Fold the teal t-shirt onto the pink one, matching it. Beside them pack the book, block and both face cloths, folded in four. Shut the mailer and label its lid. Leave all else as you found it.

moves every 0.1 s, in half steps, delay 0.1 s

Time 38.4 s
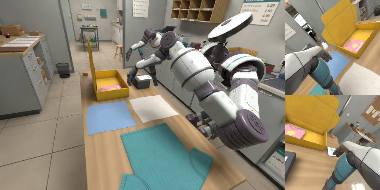C531 R491591556501600500400501500119t521486652i530630654m506630655e584590634 L508582420500600500600500500119t522514652i530370654m506370654e592579334

hold
B499501501
B498504504
B496509508
B494514512
B492518515
B491522519
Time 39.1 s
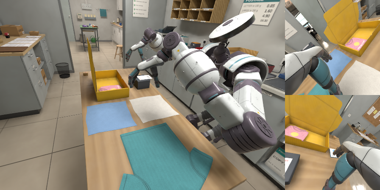C531 R491591551501600500400501498119t521486652i530630654m506630655e582590628 L511582415500600500600500501119t522514652i530370654m506370654e597579329

B489526522
B487529524
B486531527
B485533529
B484535531
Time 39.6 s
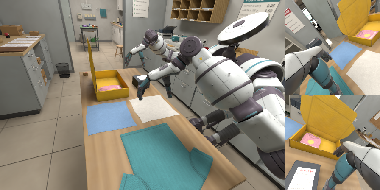C531 R493591522501600500401501490119t521486652i530630654m506630655e577590605 L523582388500600500600500509119t522514652i530370654m506370654e618579308

B483536531
B483537532
B483537532
B483537532
B483536531
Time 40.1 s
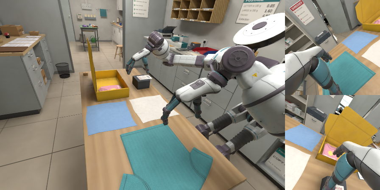C531 R501591476501600500403501477119t521486652i530630654m506630655e574590573 L548582347500600500597500522119t522514652i530370654m506370654e649579282

B484534530
B485532528
B487530526
B488526523
B490523520
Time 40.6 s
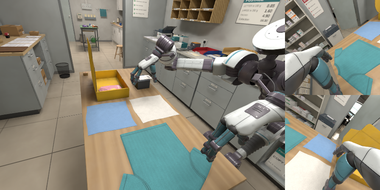C531 R513591439501600500406501467119t521486652i530630654m506630655e574590543 L574582316500600500594500533119t522514652i530370654m506370654e681579262

B492519517
B493515513
B495511509
B497507505
hold
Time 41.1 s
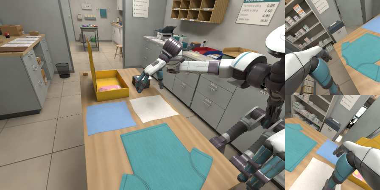C531 R520591419500600501408501461119t521486652i530630654m506630655e575590527 L589582300500600501592500538119t522514652i530370654m506370654e699579253

hold
hold
hold
hold
hold
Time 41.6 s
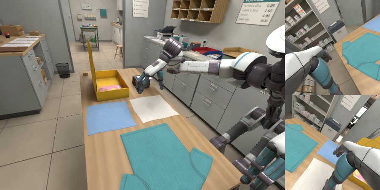C531 R520591419501600500408501461119t521486652i530630654m506630655e576590526 L589582300500600500592500539119t522514652i530370654m506370654e700579253

hold
R500502496498500498500
R503504488494500496500
R505506478490498493500e500502500
R508508470486498491500
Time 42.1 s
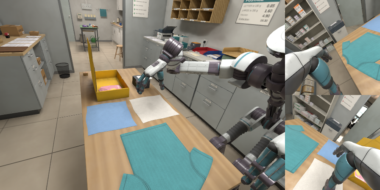C531 R521591417502600498408501461119t521486652i530630654m506630655e575591525 L589582299500600500592500539119t522514652i530370654m506370654e700579253

R510508465483498489500e500502498
R512510459479500487500e500502498
R515508453475500483500e500504498
R519508445471500478500e498508494
R521504441469500476500e498508494
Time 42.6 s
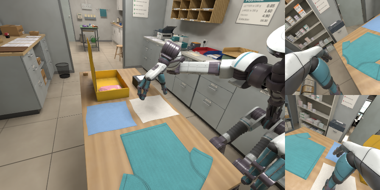C531 R524593408512598484409504459119t521486652i530630654m506630655e575592524 L589582299500600500592500539119t522514652i530370654m506370654e700579253

R524500437466502472500e500510496
R526494433462504468500e500510496
R526488431458506462500e500512494
R524480429456508457500e500514494
R520472431455510451500e499514490
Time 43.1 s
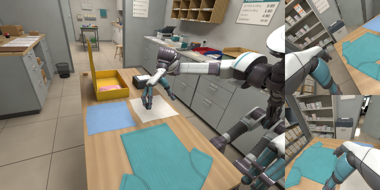C531 R532592387538579452411517458119t521486652i530630654m506630655e574594522 L589582299500600500592500539119t522514652i530370654m506370654e700579253

R516466433453512447500e500516492
R508456438451516441500e500514494
R499448444452518435500e500514494
R489442451452520429500e500516492
R476438457450522423500e500514492
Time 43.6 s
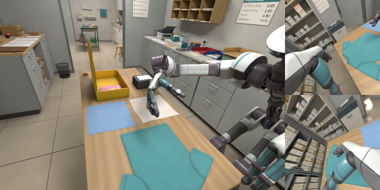C531 R537581370557533425419540456119t521486652i530630654m506630655e574597519 L589582299500600500592500539119t522514652i530370654m506370654e700579253

R464438464453524417500e499512490
R451440473453524411500e498508492
R441444483453522405500e497504490
R432454490456520401500e497502490
R428468494458518397500e495498490
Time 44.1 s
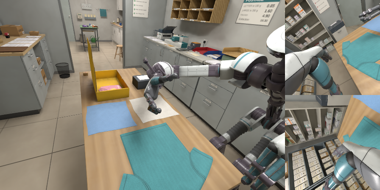C531 R525560359530452418458571443119t521486652i530630654m506630654e573599516 L589582299500600500592500539119t522514652i530370654m506370654e700579253

R424480498460518396500
R424494502460516398500
R428504504460512398500
R432514504460510398500
R438516500458508397500
